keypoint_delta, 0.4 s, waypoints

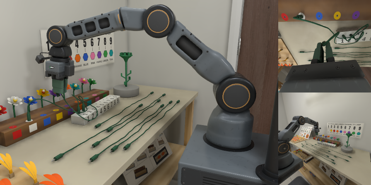R -285 212 849, -10 99 1, 29 2 96, 10. Base. Camera 366, 0 25 97, 100 0 0

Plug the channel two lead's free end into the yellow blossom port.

R515531576439481486415480469 B500500500
